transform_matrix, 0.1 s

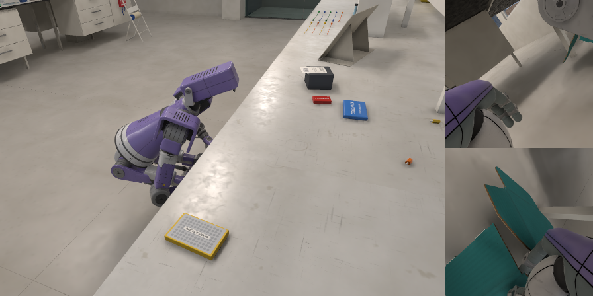R 311 -277 273, -58 -40 -71, 80 -42 -42, 0, tips 16 41 123, 21 52 125, 7 52 125, -12 52 121. L 247 333 292, 26 -23 -94, -72 61 -34, 67, tips 16 -6 125, 21 -87 125, 4 -88 126, -12 -88 122. Base. Camera 507 -1351 1479, -10 83 -55, 99 10 -2
right matrix: 0.130 0.803 -0.581 0.311 0.811 -0.423 -0.404 -0.277 -0.571 -0.419 -0.706 0.273; gripper: 0.000; thumb: 0.016 0.041 0.123; index: 0.021 0.052 0.125; middle: 0.007 0.052 0.125; ring: -0.012 0.052 0.121
left matrix: -0.649 -0.716 0.256 0.247 -0.760 0.608 -0.228 0.333 0.007 -0.342 -0.940 0.292; gripper: 0.067; thumb: 0.016 -0.006 0.125; index: 0.021 -0.087 0.125; middle: 0.004 -0.088 0.126; ring: -0.012 -0.088 0.122
base: 0.000 0.000 0.000

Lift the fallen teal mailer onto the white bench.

right matrix: 0.129 0.801 -0.584 0.310 0.806 -0.428 -0.408 -0.277 -0.577 -0.418 -0.702 0.299; thumb: 0.021 0.078 0.101; index: 0.019 0.028 0.112; middle: 0.005 0.038 0.117; ring: -0.012 0.046 0.119
left matrix: -0.649 -0.716 0.256 0.247 -0.760 0.608 -0.227 0.333 0.007 -0.342 -0.940 0.293; gripper: 0.066; thumb: 0.015 -0.006 0.125; index: 0.021 -0.088 0.125
